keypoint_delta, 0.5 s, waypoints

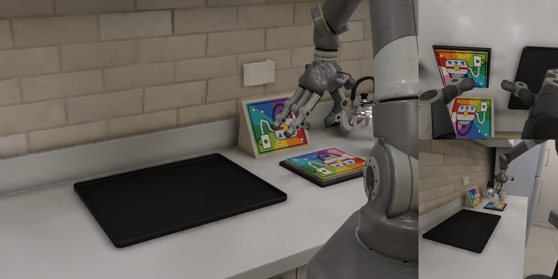R 283 397 1248, -4 100 6, -87 -1 -49, 51, tips 0 -39 161, 30 121 160, 0 36 162, -30 118 163. Base. Camera 562, 0 33 94, 100 1 0

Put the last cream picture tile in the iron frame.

R470476507510501487510502488t500500499i500503497m500500500r500507494 B500500500
